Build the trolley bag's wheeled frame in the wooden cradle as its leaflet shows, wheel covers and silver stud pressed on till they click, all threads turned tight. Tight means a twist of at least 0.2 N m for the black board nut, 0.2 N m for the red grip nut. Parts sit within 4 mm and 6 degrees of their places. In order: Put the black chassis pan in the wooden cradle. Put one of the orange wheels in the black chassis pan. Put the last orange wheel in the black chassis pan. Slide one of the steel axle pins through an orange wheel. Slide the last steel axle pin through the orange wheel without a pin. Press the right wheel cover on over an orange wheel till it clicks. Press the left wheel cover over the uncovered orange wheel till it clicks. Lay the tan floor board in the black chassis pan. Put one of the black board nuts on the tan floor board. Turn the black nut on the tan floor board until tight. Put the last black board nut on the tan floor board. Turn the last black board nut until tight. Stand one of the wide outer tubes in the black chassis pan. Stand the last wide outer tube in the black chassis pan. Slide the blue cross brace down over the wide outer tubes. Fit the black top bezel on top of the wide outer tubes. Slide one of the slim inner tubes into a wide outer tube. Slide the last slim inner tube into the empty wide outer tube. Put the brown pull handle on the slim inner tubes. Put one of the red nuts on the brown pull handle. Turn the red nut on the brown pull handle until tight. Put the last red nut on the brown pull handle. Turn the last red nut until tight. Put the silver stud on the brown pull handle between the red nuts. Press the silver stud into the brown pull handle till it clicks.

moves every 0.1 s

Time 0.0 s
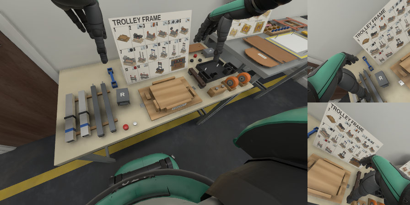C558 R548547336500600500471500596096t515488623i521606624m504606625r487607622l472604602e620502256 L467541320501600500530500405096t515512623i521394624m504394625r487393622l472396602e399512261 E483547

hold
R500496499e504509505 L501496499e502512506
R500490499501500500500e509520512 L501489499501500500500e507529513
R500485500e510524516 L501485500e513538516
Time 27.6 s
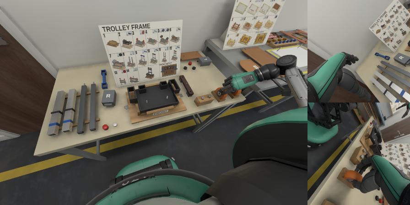C557 R606608339491594532404500472019t515530624i524564625m507565625r490540565l479539559e617567255 L392546300503597526487526404096t515512623i521394624m504394625r487393622l472396602e381556198 E483547

Rt504535483i497481493m499483492r500500497l501500497
Rt504536483i497480493m499482492r500500497l501501498
R500494500t504534484l501500498
R500487500t504533485i497481493m498483492r500500497l500500498
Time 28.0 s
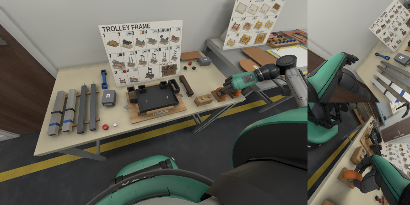C557 R606607339490594532404499472018t515531624i525564625m507564625r490540561l479540555e617567255 L392546300503597526487526404096t515512623i521394624m504394625r487393622l472396602e380556198 E483547

R500482500t503530487i496483494m498484493l500500498
R500481499t503527489i496485495m499486494r500501497l500500498
R499479499t503525491i497486496m500487495l500501498
R499478499t503523491i498487495m499488495r500501498
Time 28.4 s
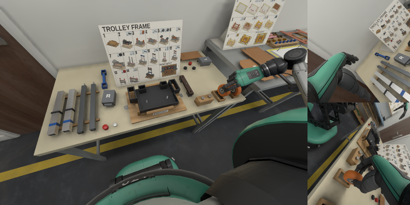C557 R606600339490594532404500472018t515531624i523564625m507564625r490541558l479540553e618566255 L392546300503597526487526404096t515512623i521394624m504394625r487393622l472396602e380556198 E483547

R500484500t502522492i498487496m499489495r500501499l500501499
Rt502521493l500501499
Rr499501499
Rt502523492r499501499
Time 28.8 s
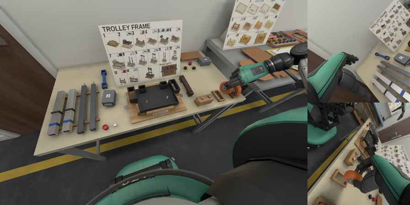C557 R606596339490594532404500472019t515530624i523564625m506564625r490542557l478541551e618565256 L392546300503597526487526404096t515512623i521394624m504394625r487393622l472396602e381556198 E483547

hold
hold
R486495499499500500500t503525490i499487495m500489495
R471490499498500499500e501498500
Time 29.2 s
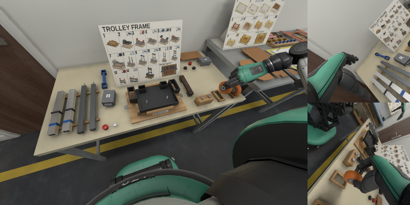C557 R602595339490595531404499472018t515530624i524563625m506564625r490542556l478542551e618565256 L392546300503597526487526404096t515512623i521394624m504394625r487393622l472396602e380556198 E483547

R457485499497500499500e502495502
R450483498496500499500t503526490i498486495m499488495
R446482498495500499500t503527489m499487494
R446482498495500499500t503528489i497485495
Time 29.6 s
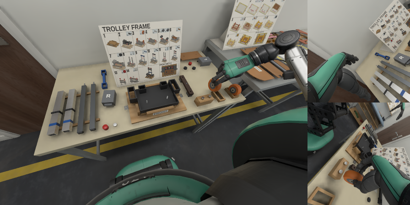C557 R583589339493597525404500472018t515530624i524563625m507564625r490542556l478542551e619562258 L392546300503597526487526404096t515512623i521394624m504394625r487393622l472396602e380556198 E483547

R446484497495500499500
R445487496496500499500t503527489
R444490496496500499500m499487495e503474520
R444492496496500500500e504466521
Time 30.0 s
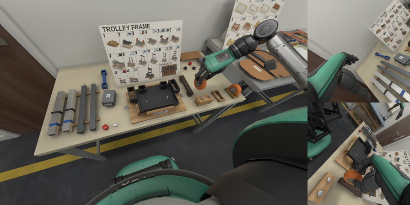C557 R561584338496598519404501472018t515531624i523564625m506564625r490542556l478542551e620555265 L392546300503597526487526404096t515512623i521394624m504394625r487393622l472396602e380556198 E483547

R451495496497500500500
R460497496497500501500t503526490i499485495e497478520
R463497497498500501500e489511519
R457498498498500501500
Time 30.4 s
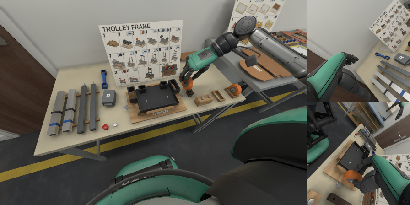C557 R544583336496599515404500472018t515531624i524563625m506564625r490542556l478542551e619547274 L392546300503597526487526404096t515512623i521394624m504394625r487393622l472396602e381556198 E483547

R448498497497500500500t502525491i498487496m499488495
R444497497497500499500
R443496496497500499500t502524492
R444496496497500500500t503523492
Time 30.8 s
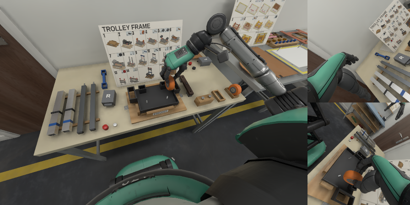C557 R521582334498600509404501471018t515530624i524563625m506564625r490542556l478542551e605560287 L392546300503597526487526404096t515512623i521394624m504394625r487393622l472396602e381556198 E483547

R444497495496500500500
R444497495496500500500t503523492i498488496m500489495
R444497496497500499500t502522492
R445497496497500499500
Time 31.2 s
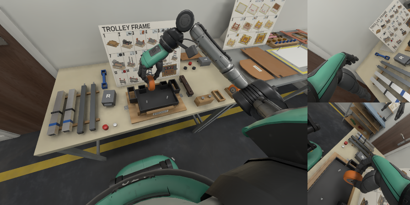C557 R498581332500600504404501471019t515530624i524563625m507564625r490542556l478542551e587566299 L392546300503597526487526404096t515512623i521394624m504394625r487393622l472396602e380556198 E483547

R445498496497500500500
R451500496497500500500
R460503497498500500500
R475510499
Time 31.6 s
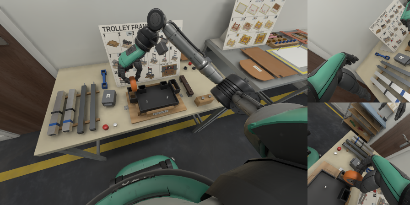C557 R480582331501600499405501470019t515530624i524563625m507564625r490542556l478542551e570567305 L392546300503597526487526404096t515512623i521394624m504394625r487393622l472396602e381556198 E483547

R488515500500500501500
R497512500
hold
hold
hold
